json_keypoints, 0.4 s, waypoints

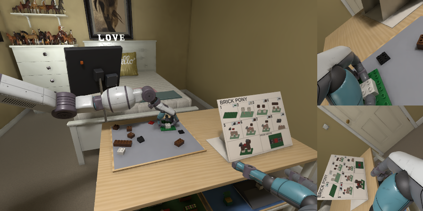R 670 -533 253, 52 82 -24, 76 -57 -31, 119, tips 21 -14 152, 30 130 154, 6 130 155. L 917 43 21, 1 0 -100, -86 52 -1, 17, tips 24 -33 133, 26 -83 135, 9 -56 79. Base. Camera 303 -574 541, 60 69 -40, 75 -66 0
{"right": {"points": [608.3, -631.3, 282.5, 617.5, -493.1, 274.7, 723.3, -572.5, 232.1], "thumb": [21.3, -13.6, 151.9], "index": [29.9, 129.6, 153.6], "middle": [5.8, 130.3, 154.5]}, "left": {"points": [916.3, 43.3, 141.0, 901.8, 52.9, 20.8, 933.1, 34.0, 21.1], "thumb": [24.4, -32.6, 132.8], "index": [25.6, -83.3, 135.3], "middle": [8.6, -55.9, 79.0]}, "base": [0.0, 0.0, 0.000]}

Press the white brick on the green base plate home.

{"right": {"points": [608.3, -631.5, 281.5, 617.5, -493.3, 273.7, 723.3, -572.7, 231.0], "thumb": [21.2, -13.5, 151.9], "middle": [5.7, 130.2, 154.5]}, "left": {"points": [915.3, 45.1, 159.3, 898.4, 54.4, 39.2, 932.4, 34.3, 39.4], "thumb": [24.4, -30.2, 132.7], "index": [25.7, -84.1, 135.2], "middle": [8.6, -54.3, 86.5]}, "base": [0.1, 0.3, 0.000]}
